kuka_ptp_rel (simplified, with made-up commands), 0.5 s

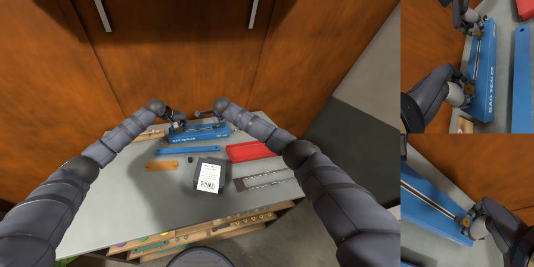R joints 70 16 -68 68 32 -74 40, 715 -96 71, 6 -19 -98, 99 11 4, 11, tips 15 29 124, 15 65 125, 7 44 72, -10 40 63, -21 39 57. L joints 61 26 -54 78 54 -64 -8, 681 108 73, 17 10 -98, -70 71 -5, 11, tips 15 -28 124, 15 -64 125, 6 -43 72, -10 -40 64, -21 -39 57. Torso joints 630. Base. Head 0 43. Camera 134 1 547, 73 0 -68, 0 -100 0

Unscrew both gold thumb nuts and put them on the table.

R: PTP_REL {A1 0.72, A2 5.82, A3 2.28, A4 -6.62, A5 38.78, A6 16.42, A7 -63.40}
R: GRIP(0.0)
R: SET_thumb({thumb_x -0.3, thumb_y -1.1, thumb_z 0.0})
R: SET_index({index_x 0.2, index_y -1.2, index_z -0.4})
R: SET_middle({middle_x -0.1, middle_y 0.2, middle_z -5.4})
R: SET_ring({ring_x 0.3, ring_y 0.5, ring_z -4.5})
R: SET_little({little_x 0.1, little_y 0.5, little_z -3.9})
L: PTP_REL {A1 0.62, A2 -10.87, A3 -1.93, A4 -2.12, A5 -31.07, A6 -23.38, A7 48.81}
L: GRIP(0.0)
L: SET_thumb({thumb_x 0.3, thumb_y -1.7, thumb_z -1.0})
L: SET_index({index_x 0.4, index_y 1.4, index_z -0.6})
L: SET_middle({middle_x 0.2, middle_y -0.2, middle_z -5.5})
L: SET_ring({ring_x 0.1, ring_y 0.0, ring_z -3.4})
L: SET_little({little_x 0.6, little_y -1.1, little_z -2.6})
